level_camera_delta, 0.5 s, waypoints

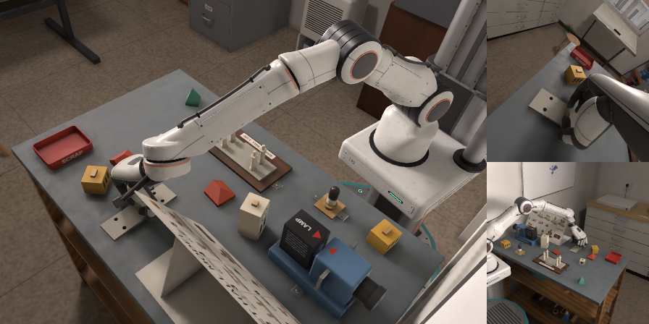R -210 837 601, 5 100 -5, -72 7 69, 12, tips 25 43 155, 25 90 156, 9 61 106, -14 57 94, -31 55 84. Camera 849, 4 73 68, 100 -6 0

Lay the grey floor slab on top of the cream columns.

R500505500500500501493t500505500i500495500m500501500l500500500
